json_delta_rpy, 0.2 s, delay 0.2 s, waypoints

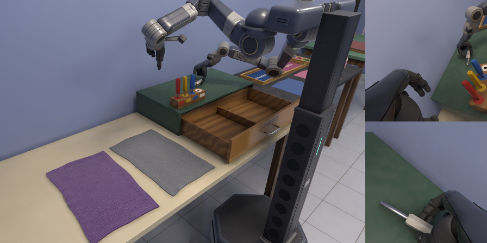R 572 -53 928, -2 14 -99, 98 20 0, 20, tips 15 27 125, 24 62 126, 7 62 126, -10 40 66, -22 39 60. L 441 368 1158, 23 -21 -95, -70 64 -31, 46, tips 15 -17 124, 24 -78 125, 6 -77 125, -10 -40 66, -21 -39 60. Base. Camera -460 1159 1538, 60 -63 -49, -71 -70 4

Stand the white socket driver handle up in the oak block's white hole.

{"right": {"position": {"x": -0.1, "y": 0.0, "z": -0.3}, "rotation": {"roll": 0.3, "pitch": 0.7, "yaw": 0.5}, "grip": 0.03, "thumb": {"thumb_x": 1.9, "thumb_y": 17.4, "thumb_z": -4.6}, "index": {"index_x": -0.8, "index_y": -5.4, "index_z": -1.9}, "middle": {"middle_x": -1.0, "middle_y": -8.3, "middle_z": -4.0}, "ring": {"ring_x": 0.0, "ring_y": 0.0, "ring_z": -3.0}, "little": {"little_x": 1.0, "little_y": 0.0, "little_z": -2.0}}, "left": {"position": {"x": 0.2, "y": -0.2, "z": 0.0}, "rotation": {"roll": -0.1, "pitch": 0.0, "yaw": 0.0}, "grip": 0.48, "thumb": {"thumb_x": -0.4, "thumb_y": 1.1, "thumb_z": 0.1}, "index": {"index_x": 0.0, "index_y": 0.4, "index_z": 0.1}, "middle": {"middle_x": 0.0, "middle_y": 0.5, "middle_z": -0.5}, "ring": {"ring_x": -0.2, "ring_y": -0.3, "ring_z": 0.1}, "little": {"little_x": -0.2, "little_y": -0.2, "little_z": 0.6}}, "base": {"forward": 0.6, "left": -0.1, "turn_left": 0.0}}
